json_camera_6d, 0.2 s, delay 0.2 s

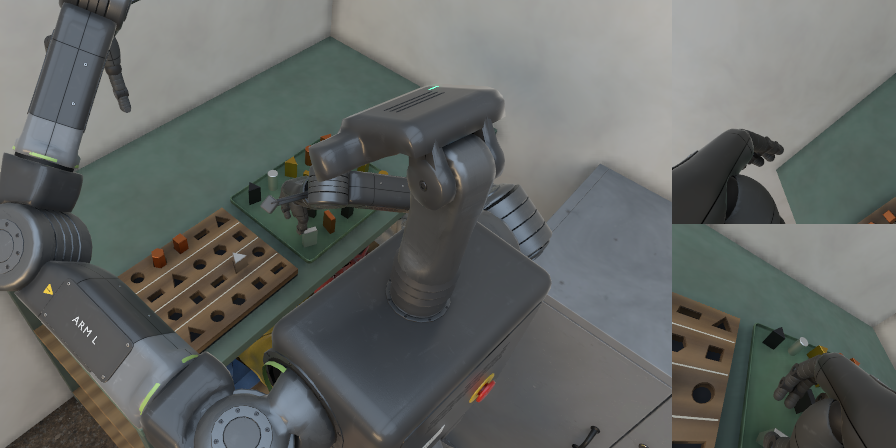R -83 -7 1195, -7 65 75, -41 -71 57, 32, tips 15 23 124, 24 71 125, 6 70 125, -10 40 66, -22 39 59. L -347 -207 863, -7 65 75, 69 58 -44, 96, tips 15 12 123, 21 -106 124, 4 -106 125, -13 -107 122, -28 -104 102. Base. Camera 992, 7 -65 -75
{"right": {"position": [-0.083, -0.007, 1.195], "rotation": [-0.908, 0.272, -0.318, -0.413, -0.707, 0.574], "gripper": 0.032, "thumb": [0.015, 0.023, 0.124], "index": [0.024, 0.071, 0.125], "middle": [0.006, 0.070, 0.125], "ring": [-0.010, 0.040, 0.066], "little": [-0.022, 0.039, 0.059]}, "left": {"position": [-0.347, -0.207, 0.863], "rotation": [0.722, -0.490, 0.488, 0.689, 0.577, -0.440], "gripper": 0.096, "thumb": [0.015, 0.012, 0.123], "index": [0.021, -0.106, 0.124], "middle": [0.004, -0.106, 0.125], "ring": [-0.013, -0.107, 0.122], "little": [-0.028, -0.104, 0.102]}, "base": [0.000, 0.000, 0.000]}

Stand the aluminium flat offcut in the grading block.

{"right": {"position": [-0.053, -0.002, 1.214], "rotation": [-0.916, 0.257, -0.307, -0.395, -0.710, 0.583], "gripper": 0.032, "thumb": [0.015, 0.023, 0.124], "index": [0.024, 0.071, 0.125], "middle": [0.006, 0.070, 0.125], "ring": [-0.010, 0.040, 0.066], "little": [-0.021, 0.039, 0.058]}, "left": {"position": [-0.347, -0.207, 0.863], "rotation": [0.722, -0.490, 0.489, 0.689, 0.576, -0.440], "gripper": 0.096, "thumb": [0.015, 0.012, 0.123], "index": [0.021, -0.106, 0.124], "middle": [0.004, -0.106, 0.125], "ring": [-0.013, -0.107, 0.122], "little": [-0.028, -0.104, 0.102]}, "base": [0.000, 0.000, 0.000]}
